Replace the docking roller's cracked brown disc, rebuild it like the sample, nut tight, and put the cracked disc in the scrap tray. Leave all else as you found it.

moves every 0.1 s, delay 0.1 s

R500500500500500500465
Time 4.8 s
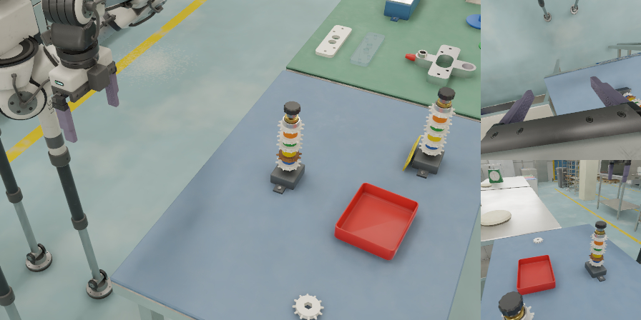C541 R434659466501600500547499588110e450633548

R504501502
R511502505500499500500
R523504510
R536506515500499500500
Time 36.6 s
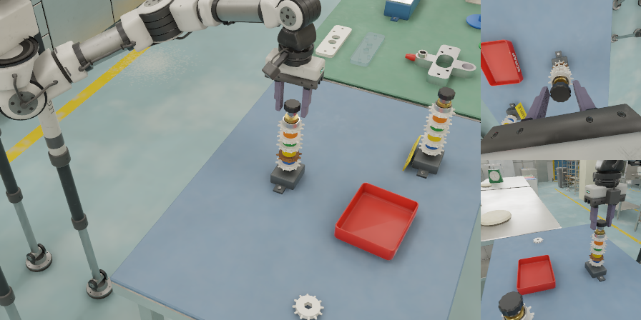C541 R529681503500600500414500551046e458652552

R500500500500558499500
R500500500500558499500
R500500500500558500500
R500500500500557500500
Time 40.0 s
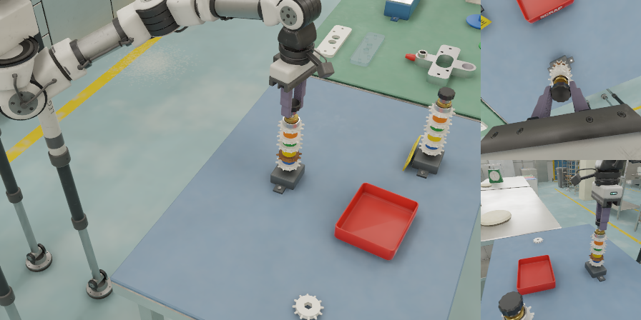C541 R529680503500600500436500423033e457648551

R499494499
R497489497
R492487488500499500500
R485491478500497500500
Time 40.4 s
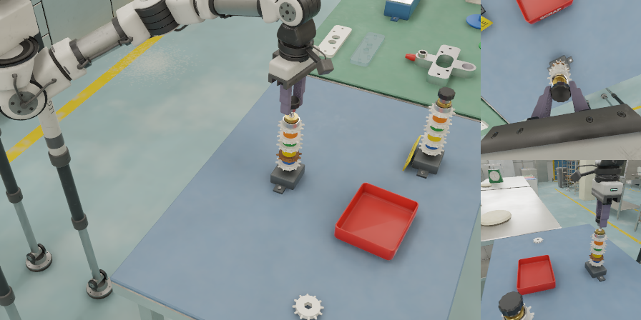C541 R528678503500600500436500423033e457647551

R480496467500496500500
R478502462500495500500
R485517465500495501500e506510493
R493533471499495501500e509517495
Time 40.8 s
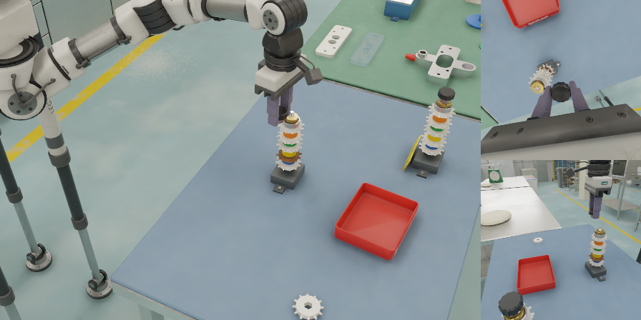C541 R520677489501600501441501419033e457645548

R501546476499495501500e510522495
R504550479500495500500
R505552480500495500500
R505552480500495500500
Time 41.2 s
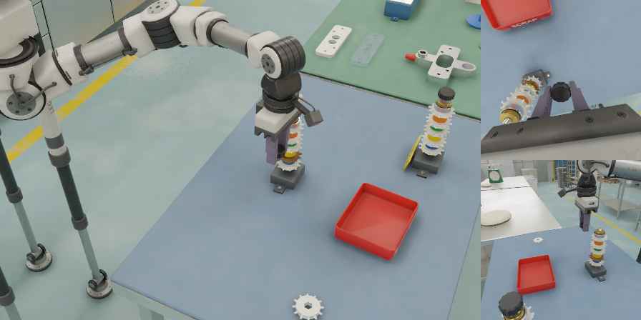C541 R521695480500600500447500415033e461652545

R505552480500495500500
R504549481500495499500
R503544485500496499500
R502536490500497500500
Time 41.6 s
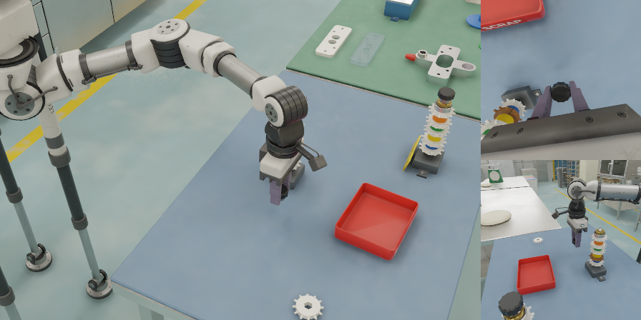C541 R523716472500600500453500412033e464662541

R501528495
R501522499
R500515500
R500509500
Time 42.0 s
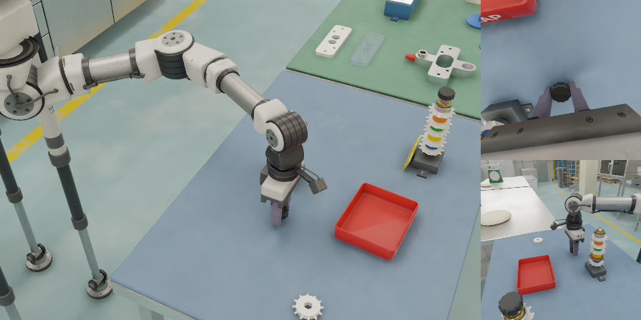C541 R523728470500600500455500411033e466668539

hold
hold
hold
R500501500500500500527
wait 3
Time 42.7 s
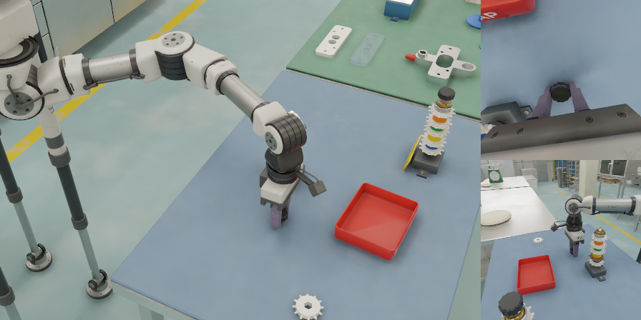C541 R523728470500600500455500411033e466669539

hold
hold
hold
R501499500
hold
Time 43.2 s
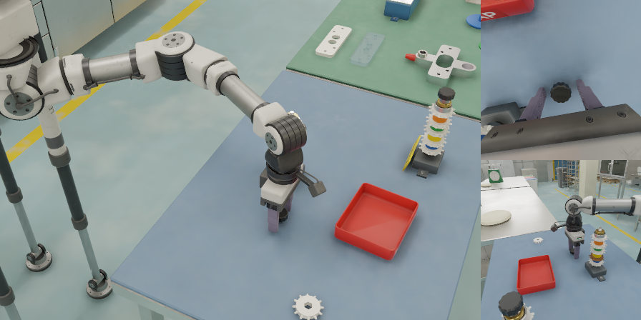C541 R523729470500600500455500411060e466669539

hold
hold
R500493500
R499485501
R496476503499500498500
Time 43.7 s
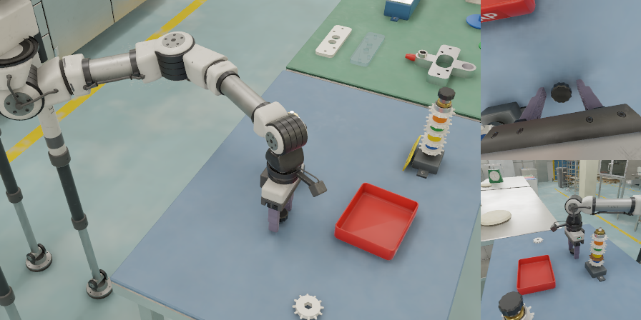C541 R523728470500600500455500411060e466669539

R491471506497500496518
R483470511495500491500
R475471517494500488500
R472474524493500485500
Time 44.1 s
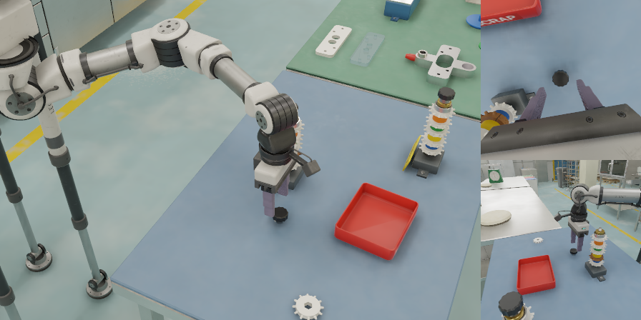C541 R520717472506600497455500411064e463663547

R474477530491500484500e468491562
R481484538491500484500e464501563
R489489544491500484500e459507562
R501487544491500484500
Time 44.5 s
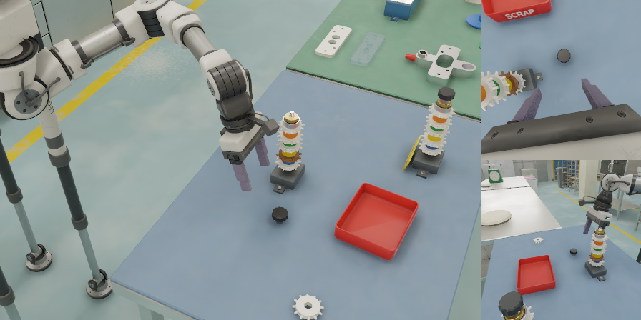C541 R510708484528595486454500411078e451658572

R510481542491500484500
R518476538492500484500
R522473534493500485500
R519477525494500489500
